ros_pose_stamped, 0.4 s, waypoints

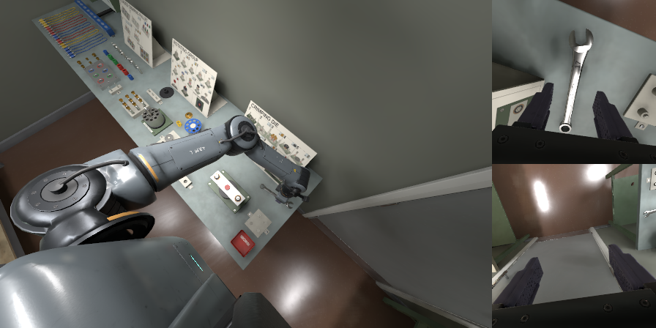R 355 -504 611, 0 0 -100, 0 100 0, 94. L 441 18 71, 1 0 -100, -99 -15 -1, 57. Base. Head 45 69. Camera 200 40 931, 26 26 -93, 71 -71 0
right_pose: {position: {x: 0.3553, y: -0.5038, z: 0.6108}, orientation: {x: 0.000, y: 1.000, z: 0.000, w: 0.000}}
right_gripper: {position: 0.0940}
left_pose: {position: {x: 0.4414, y: 0.0179, z: 0.0714}, orientation: {x: -0.759, y: 0.652, z: -0.002, w: 0.003}}
left_gripper: {position: 0.0571}
base: {forward: 0.0000, left: 0.0000, turn_left: 0.000}
head: {pan: 0.784, tilt: 1.200}

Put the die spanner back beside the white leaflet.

right_pose: {position: {x: 0.3552, y: -0.5038, z: 0.6109}, orientation: {x: 0.000, y: 1.000, z: 0.000, w: 0.000}}
left_pose: {position: {x: 0.4407, y: 0.0172, z: 0.1467}, orientation: {x: -0.759, y: 0.651, z: 0.001, w: 0.001}}
left_gripper: {position: 0.0940}
base: {forward: -0.0001, left: -0.0001, turn_left: 0.000}
head: {pan: 0.781, tilt: 1.200}
